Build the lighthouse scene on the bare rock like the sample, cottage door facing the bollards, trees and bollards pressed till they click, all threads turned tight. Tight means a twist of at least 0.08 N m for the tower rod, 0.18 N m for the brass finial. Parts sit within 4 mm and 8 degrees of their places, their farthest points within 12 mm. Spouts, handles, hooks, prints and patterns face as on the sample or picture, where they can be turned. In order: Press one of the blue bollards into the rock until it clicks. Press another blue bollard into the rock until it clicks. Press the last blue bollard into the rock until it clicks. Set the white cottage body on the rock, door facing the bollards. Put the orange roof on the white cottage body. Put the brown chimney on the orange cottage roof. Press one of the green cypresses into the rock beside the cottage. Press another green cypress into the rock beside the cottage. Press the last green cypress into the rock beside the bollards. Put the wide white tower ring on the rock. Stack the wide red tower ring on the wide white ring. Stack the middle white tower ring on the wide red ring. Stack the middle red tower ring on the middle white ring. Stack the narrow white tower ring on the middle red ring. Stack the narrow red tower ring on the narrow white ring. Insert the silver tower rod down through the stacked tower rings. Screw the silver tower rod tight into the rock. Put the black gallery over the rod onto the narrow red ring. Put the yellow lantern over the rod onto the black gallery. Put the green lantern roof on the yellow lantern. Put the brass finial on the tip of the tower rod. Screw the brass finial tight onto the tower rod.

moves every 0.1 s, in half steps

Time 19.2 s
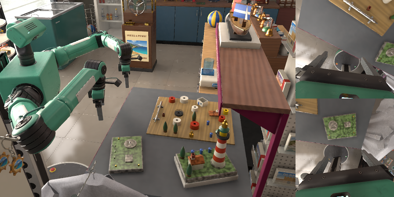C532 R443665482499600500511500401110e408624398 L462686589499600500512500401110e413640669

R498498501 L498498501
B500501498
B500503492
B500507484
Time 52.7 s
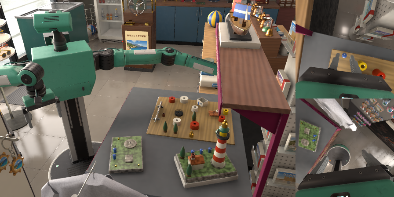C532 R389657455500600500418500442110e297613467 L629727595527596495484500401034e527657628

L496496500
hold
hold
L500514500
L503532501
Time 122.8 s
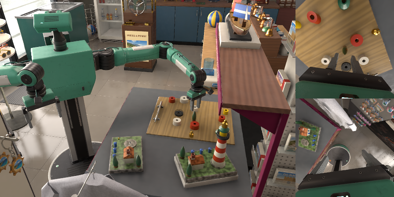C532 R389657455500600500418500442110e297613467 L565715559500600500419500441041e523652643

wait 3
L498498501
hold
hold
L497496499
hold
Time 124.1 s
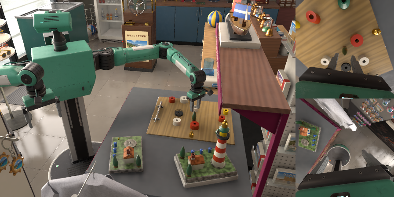C532 R389657455500600500418500442110e297613467 L565717559500600501419500441041e523653643

L497548499
L498554501
L498554501
L498548501
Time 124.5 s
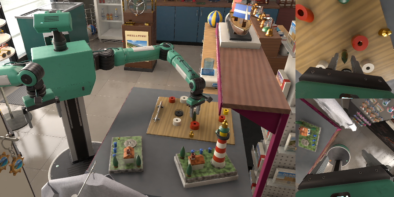C532 R389657455500600500418500442110e297613467 L565729559500600501419500441041e524654641

L498538501
L498524501
hold
hold
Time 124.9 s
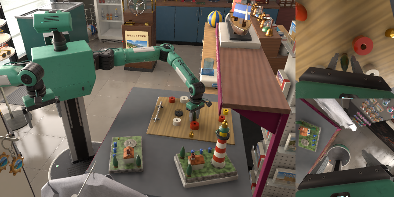C532 R389657455500600500418500442110e297613467 L565735559500600501419500441041e524655640

L497496502499500498460
hold
hold
hold
L497494499
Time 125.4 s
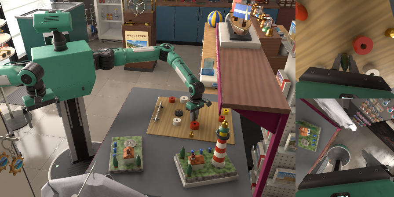C532 R389657455500600500418500442110e297613467 L565735559500600500419500441024e524655640

L497476499
L490456499
L463450489
L435456475
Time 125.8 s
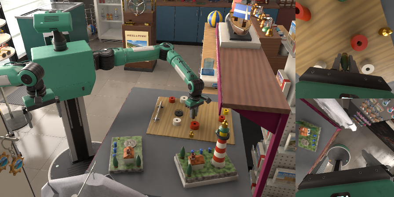C532 R389657455500600500418500442110e297613467 L562728558500600500419500441024e524654642

L413470465
L402484462
L397492462
Re503504498 L396492460e508498474
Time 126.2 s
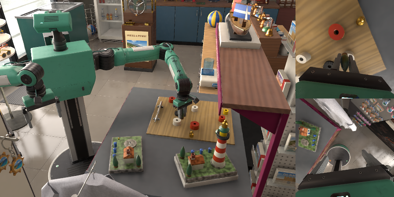C532 R389657455500600500418500442110e297613467 L542724550501600500419501441024e524654641

L398492459
L400488458
L396492460
L396492460
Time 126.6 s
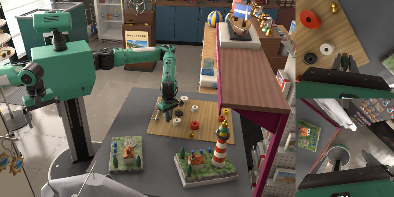C532 R389657455500600500418500442110e297613467 L521723541501600500419501441024e526654634

L398492459
L398490459
L398490459e511504427
L397492462e508500417
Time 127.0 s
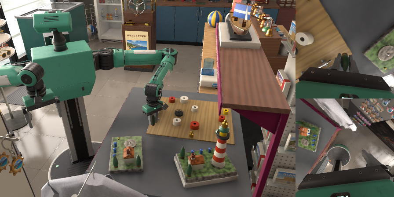C532 R389657455500600500418500442110e297613467 L499721532501600500419501441024e528655620

L398492459
L398490459
L398490459
L399492461
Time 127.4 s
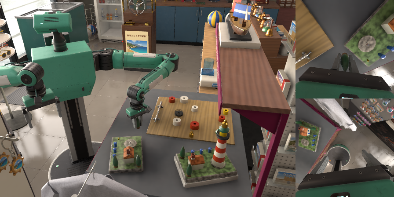C532 R389657455500600500418500442110e298613467 L477720523500600500419501441024e529657601

L399492461
L403494464
L418500469
L438510476e476508431
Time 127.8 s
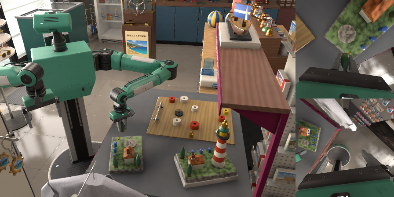C532 R389657455500600500418500442110e298613467 L457719515500600500419501441024e524659580

L464522486e487506461
L484532496e493516483
L496524500e497514495
hold
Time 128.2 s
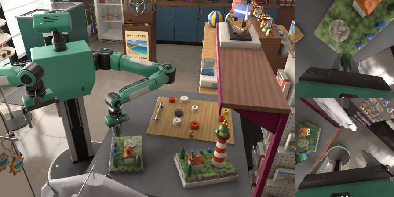C532 R389657455500600500418500442110e297613467 L452725513500600500419500441024e522661574

hold
hold
hold
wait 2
L502510503
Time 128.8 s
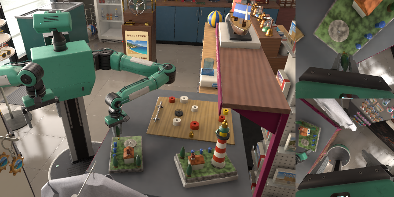C532 R389657455500600500418500442110e297613467 L452725513500600500419500441024e522661574

L504522502
L502526503
L499524503
L499524503
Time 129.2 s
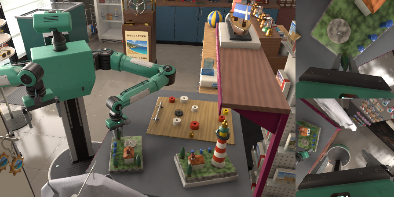C532 R389657455500600500418500442110e297613467 L453731514500600500419500441024e522664575

L499524503
L499522503
L499530503
L499532503
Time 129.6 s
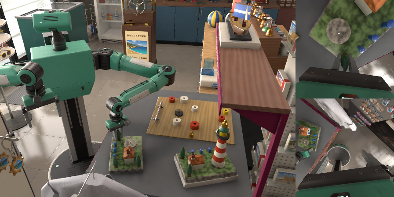C532 R389657455500600500418500442110e297613467 L453732513500600499419500441025e522665575

hold
hold
L499530503
L499526503
L499512503
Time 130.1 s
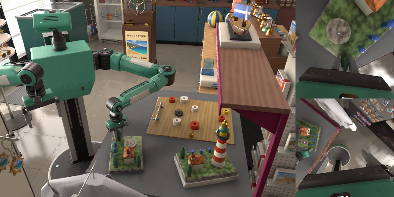C532 R389657455500600500418500442110e298613467 L453732513500600499419500441024e522665575

L499498503
L499494503
hold
hold
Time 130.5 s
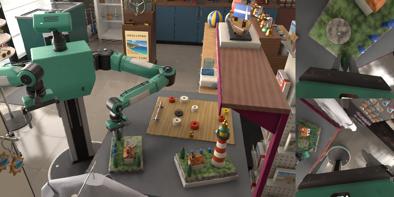C532 R389657455500600500418500442110e297613467 L453732513500600500419500441024e522665575

hold
L498494501500500500513
hold
L499494503
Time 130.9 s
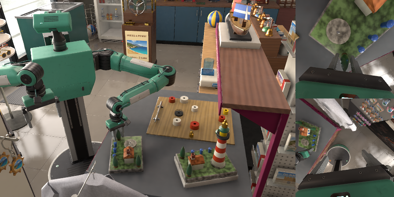C532 R389657455500600500418500442110e297613467 L453731513500600500419500441037e522665575

hold
L499496503
L498478501
L498456501
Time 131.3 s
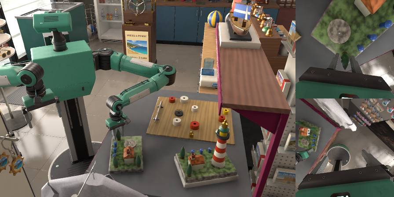C532 R389657455500600500418500442110e297613467 L453728513500600500419500441037e522664575

L498434501e503466498
L499420503e504460500
L502414508e505456504
L511418515e510462517
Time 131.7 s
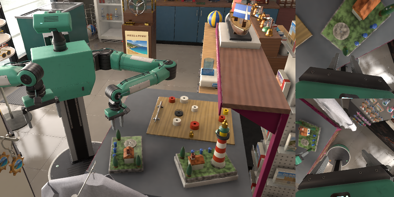C532 R389657455500600500418500442110e297613467 L453711514500600500419500441037e523656576

L532440535
L555468559500500500538
L570490573
L574506577
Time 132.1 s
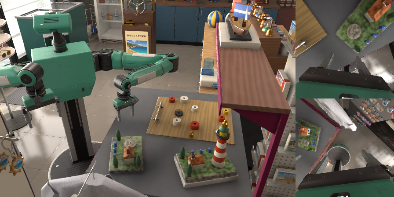C532 R389657455500600500418500442110e297614467 L466705526500600499419499441075e528652593

L573512575e511498623
L573512575
L573512575
L572514576
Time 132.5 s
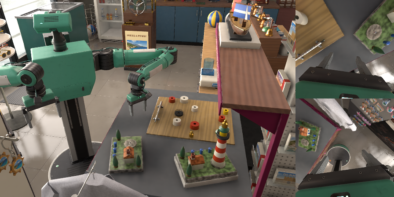C532 R389657455500600500418500442110e297613467 L482709543500600499419499441075e528653621

L573512575
L573510575
L571510575
L571510575
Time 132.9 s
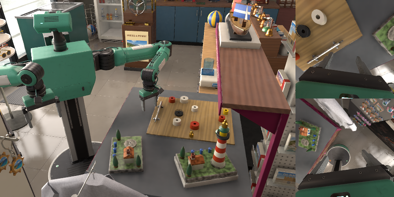C532 R389657455500600500418500442110e297613467 L499711559500600499419499441075e522652647

L573510575
L573512575
L572512574
L572510574e457496562
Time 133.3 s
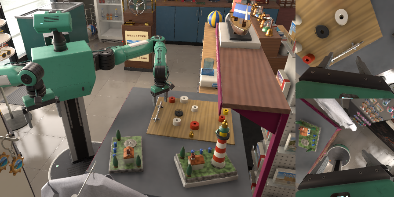C532 R389657455500600500418500442110e298613467 L515714575500600499419499441075e511649667

L572510574e458498554
L573510575e459496549
L573510575502498499500e466498538
L572510574
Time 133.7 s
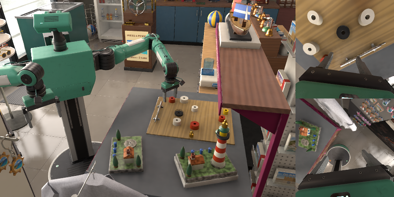C532 R389657455500600500418500442110e298613467 L532717591500600500419500441075e502649678

L572512574
L572512576
L572510574e482500517
L570510573e486506512
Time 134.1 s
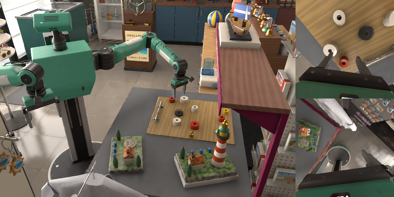C532 R389657455500600500418500442110e297613467 L548720607500600500419500441075e496648683

L559514563
L546522547
L527530526
L509534511
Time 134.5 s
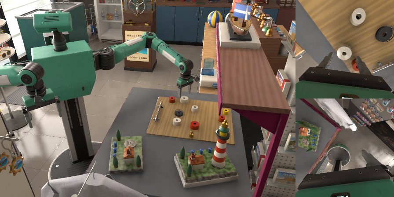C532 R389657455500600500418500442110e298613467 L557726616500600500419500441075e496648684

L499520503
L498506501
L498498501500500500500
hold
hold
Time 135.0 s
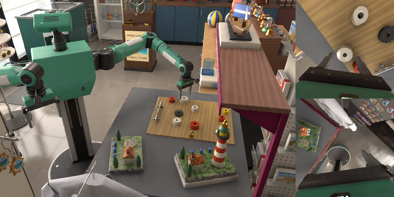C532 R389657455500600500418500442110e297613467 L557728616500600500419500441075e496648683

L498514501
L498532501
L498538501
L497534499
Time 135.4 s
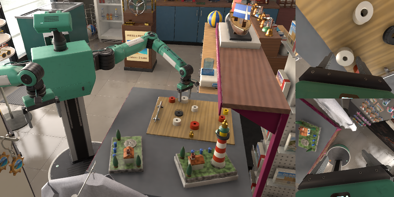C532 R389657455500600500418500442110e298613467 L557734616500600500419500441075e498648682

L497518499
hold
hold
L497498502500500500477
Le502510499
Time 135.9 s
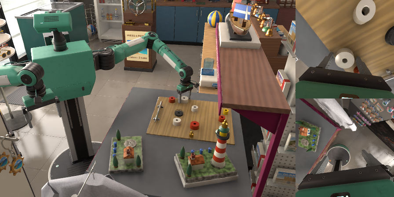C532 R389657455500600500418500442110e297613467 L557736616500600500419500441067e498648681

L498498501
hold
L497486499
L497466499
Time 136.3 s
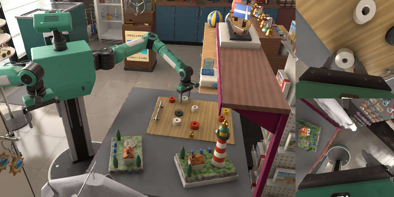C532 R389657455500600500418500442110e297613467 L557735616500600500419500441059e498649682

L485452486499500498490
L466452462
L449462439
L440478424e520504482
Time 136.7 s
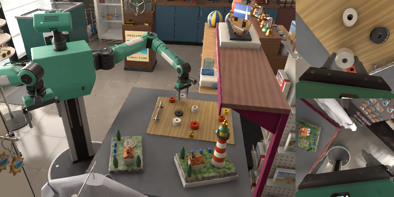C532 R389657455500600500418500442110e297613467 L551726608501600500419501441059e498648682

L434488418e528508472
L433490416e532508468
L431490417e538506457
L431492417e540506454
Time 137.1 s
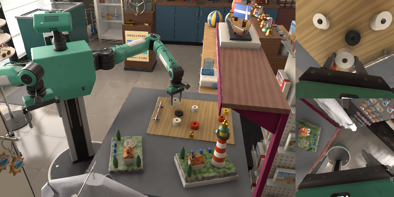C532 R389657455500600500418500442110e298613467 L537725590501600500419501441059e504649676

L433490416e543508447
L433490416
L433490416
L431492417
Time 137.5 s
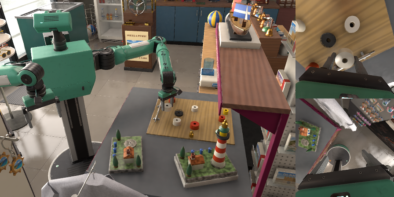C532 R389657455500600500418500442110e297613467 L523723572500600500419500441059e513651663

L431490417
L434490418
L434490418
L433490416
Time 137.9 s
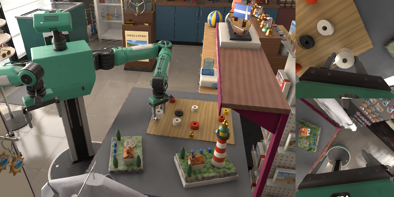C532 R389657455500600500418500442110e297613467 L509722554500600500419500441059e523652645

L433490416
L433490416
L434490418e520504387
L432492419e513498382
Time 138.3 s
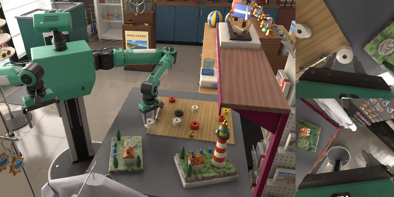C532 R389657455500600500418500442110e297613467 L494721535500600500420500441049e528654622

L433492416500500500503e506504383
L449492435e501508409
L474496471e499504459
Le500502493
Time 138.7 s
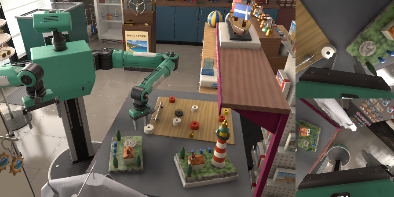C532 R389657454500600500418500442110e297613467 L484720522500600501420501441052e529655604

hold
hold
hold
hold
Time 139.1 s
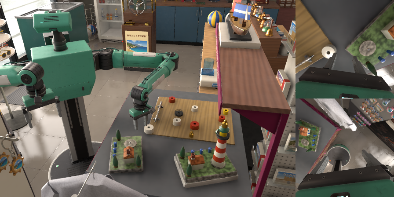C532 R389657455500600500418500442110e297613467 L484720522500600500420500441052e529655604

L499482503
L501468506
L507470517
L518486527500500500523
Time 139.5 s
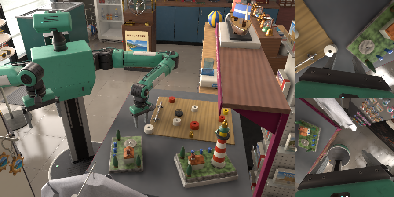C532 R389657455500600500418500442110e297613467 L485715523500600500419500441052e529654606

L529508543
L537526552
L536540551
L529544539
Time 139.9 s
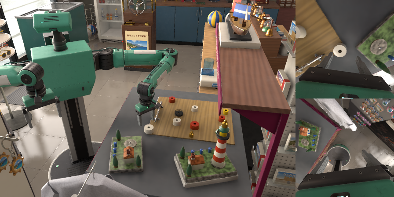C532 R389657455500600500418500442110e297613467 L493720533500600500419500441075e529655619

L515542522
L505534509
L499518503
hold
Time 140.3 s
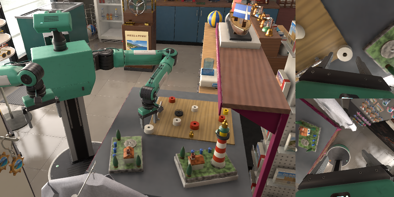C532 R389657455500600500418500442110e297613467 L495728536500600500419500441075e528656622

L497498502
hold
hold
hold
L497516499
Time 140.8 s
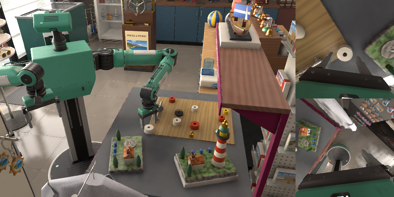C532 R389657455500600500418500442110e297613467 L495728536500600500419500441075e528656622

L497534499
L500540500
L500534500
L498520501
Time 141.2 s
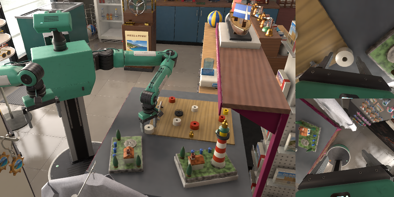C532 R389657455500600500418500442110e297613467 L495736536500600500419500441075e528658621

hold
hold
L497498502500502500477
L498498501
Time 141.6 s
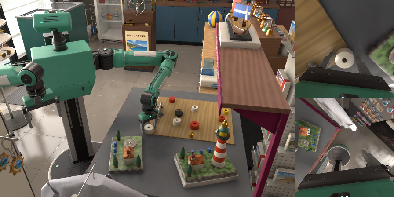C532 R389657455500600500418500442110e297613467 L495737536500600500419500441065e528659621

hold
L498498501499500498492
L498494501
L497480502
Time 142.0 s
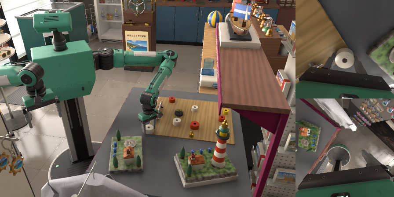C532 R389657455500600500418500442110e297613467 L495736536500600500419500441057e528659621

L495462499500500500504e501484495
L483450482
L469444462
L453456442
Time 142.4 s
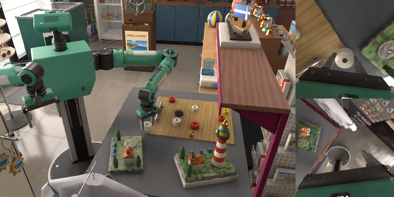C532 R389657455500600500418500442110e297613467 L492727532500600500419500441057e529656617

L444470431
L439478427
R497498502 L439476427
L440478428
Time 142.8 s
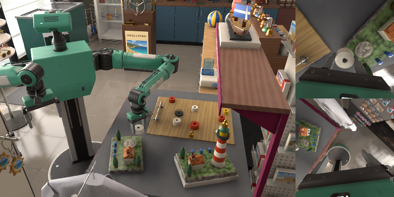C532 R389657455500600500418500442110e297613467 L480722516500600500419500441057e528657596

L445480432e482498409
L457492446e484494428
L469506462e484502449
L483520482
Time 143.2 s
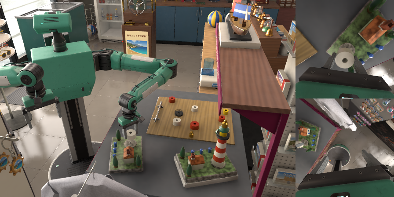C532 R389657455500600500418500442110e297613467 L470721504500600500419500441057e525657580

L493526495
L498522501
hold
L498498501
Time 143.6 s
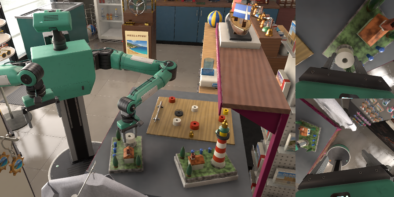C532 R389657455500600500418500442110e297612467 L469725503500600500419500441057e524658579

hold
hold
hold
L499498503
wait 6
L499506503
L499516503
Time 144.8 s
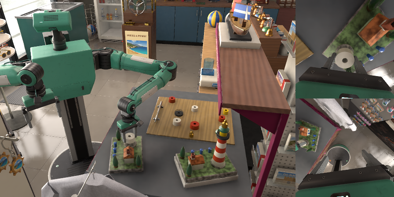C532 R389657455500600500418500442110e297612467 L469726503500600500419500441057e524659579

L501520502
L500518500
L498516501
L498514501
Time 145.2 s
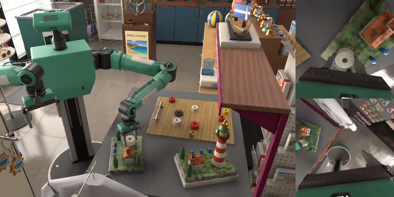C532 R389657455500600500418500442110e297612467 L470730503500600500419500441057e524661579

hold
L499500503
hold
hold
